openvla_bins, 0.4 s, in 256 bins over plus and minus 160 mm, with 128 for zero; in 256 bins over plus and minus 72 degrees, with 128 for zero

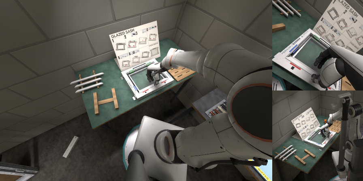R 132 -67 753, 11 64 76, -48 -64 60, 32, tips 22 40 176, 33 93 178, 9 93 178, -14 57 93, -30 56 84. Base. Camera 698, 0 -49 -87

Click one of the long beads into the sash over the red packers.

122 124 140 129 127 128 60 128 128 128 128 128 128 128 128 128 128 128 129 128 127 129 128 128 128
